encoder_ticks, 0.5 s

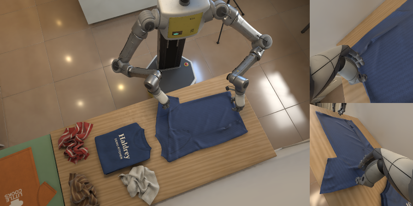R joints 17 40 -22 132 42 -86 16, 528 -218 931, -3 -2 -100, 82 57 -3, 32, tips 15 27 134, 24 75 136, 6 75 135, -11 75 132. L joints 39 57 -56 111 36 -70 66, 634 286 878, -12 -1 -99, -99 -7 12, 31, tips 15 -27 134, 25 -74 135, 7 -74 135, -11 -75 132. Torso joints 772. Base. Camera 1046 -386 2459, -32 7 -94, 20 98 0
2238,2506,1795,3548,2523,1070,2230,32,15,27,134,24,75,136,6,75,135,-11,75,132,2488,2701,1416,3306,2461,1249,2800,31,15,-27,134,25,-74,135,7,-74,135,-11,-75,132,772,0,0,2048

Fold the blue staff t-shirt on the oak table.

2152,2424,1721,3594,2268,1038,2383,32,14,27,134,24,75,136,6,75,135,-11,75,132,2369,2838,1448,3458,2382,1348,2800,31,14,-27,134,25,-74,135,7,-74,135,-11,-75,132,772,0,0,2048
